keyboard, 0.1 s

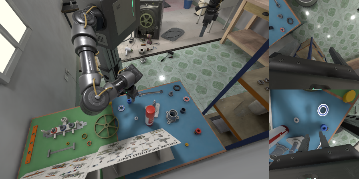R -71 724 446, 0 100 0, -75 0 66, 33. L 445 467 820, 0 100 0, 50 0 87, 110. Base. Camera 852, -5 81 59, 100 6 0

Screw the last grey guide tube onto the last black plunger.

R> d26 f2 w9 q2
